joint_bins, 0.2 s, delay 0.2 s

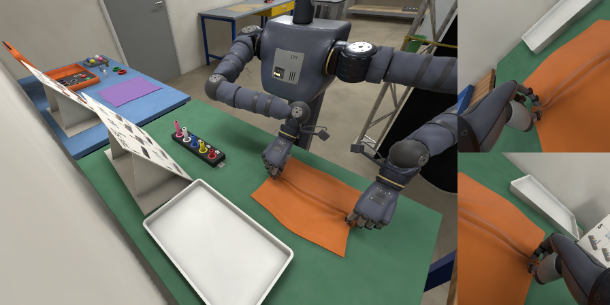R joints 77 -13 -96 91 -138 97 -75, 420 188 834, 0 1 -100, 100 -1 0, 0, tips 16 39 121, 16 58 123, 6 44 64, -9 40 58, -21 40 52. L joints 79 100 -98 120 62 -39 32, 420 450 835, 1 0 -100, -100 1 -1, 0, tips 19 -37 122, 26 -55 123, 6 -43 64, -10 -41 58, -21 -40 52. Torso joints 620. Base. Camera 856 422 1401, -49 -54 -68, -69 72 -6

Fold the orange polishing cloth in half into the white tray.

128 128 128 127 128 128 128 0 128 129 127 128 127 128 128 128 128 127 129 128 127 129 127 128 128 128 128 128 128 128 0 128 128 128 128 129 127 128 128 128 128 127 127 128 127 127 128 128 128 128
